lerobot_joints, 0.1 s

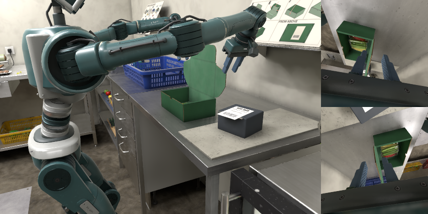R joints 101 30 -94 48 -56 90 -70, 605 -192 218, -3 48 -87, -100 -1 3, 36. L joints 104 30 -100 47 -52 89 -71, 607 200 219, -2 -47 -88, 100 0 -3, 35. Torso joints 428. Base. Camera 3 -959 402, 35 88 -33, 92 -39 -4
{"right_j1.pos": 101.4, "right_j2.pos": 30.1, "right_j3.pos": -94.0, "right_j4.pos": 48.4, "right_j5.pos": -55.9, "right_j6.pos": 89.8, "right_j7.pos": -70.0, "right_grip.pos": 32, "left_j1.pos": 103.9, "left_j2.pos": 29.8, "left_j3.pos": -99.7, "left_j4.pos": 47.2, "left_j5.pos": -52.0, "left_j6.pos": 88.8, "left_j7.pos": -71.4, "left_grip.pos": 32, "t1.pos": 427.8, "forward.pos": 0.0, "left.pos": 0.0, "turn_left.pos": 0.0}

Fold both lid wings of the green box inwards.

{"right_j1.pos": 100.9, "right_j2.pos": 30.4, "right_j3.pos": -94.0, "right_j4.pos": 49.6, "right_j5.pos": -56.1, "right_j6.pos": 88.8, "right_j7.pos": -69.5, "right_grip.pos": 32, "left_j1.pos": 103.4, "left_j2.pos": 30.3, "left_j3.pos": -99.7, "left_j4.pos": 48.7, "left_j5.pos": -52.1, "left_j6.pos": 87.6, "left_j7.pos": -71.0, "left_grip.pos": 32, "t1.pos": 427.6, "forward.pos": 0.0, "left.pos": 0.0, "turn_left.pos": 0.0}
